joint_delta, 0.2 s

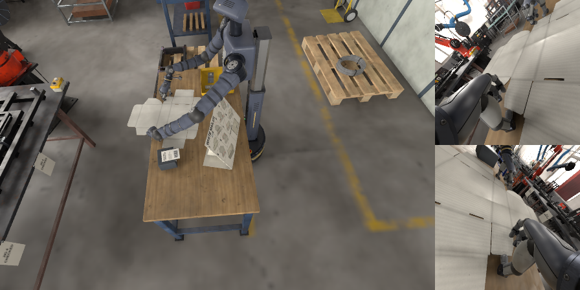R joints 30 14 -32 74 56 -57 -43, 583 -47 1, 8 14 -99, 49 86 16, 28, tips 17 16 107, 16 75 107, 6 44 74, -10 40 66, -21 39 60. L joints 67 41 -104 46 -23 40 89, 638 310 1, 11 -13 -99, -58 80 -17, 26, tips 13 -18 107, 16 -75 108, 6 -44 74, -10 -40 66, -22 -39 60. Torso joints 742. Base. Camera 185 1219 1280, 2 -53 -85, -100 6 -6

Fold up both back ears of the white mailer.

R561472499384568491392497t501503500i500500500m500500499r500500500l500500500 L501501496515500486512499t506499500i499501500m500500500r500500499l500500500 B500500500
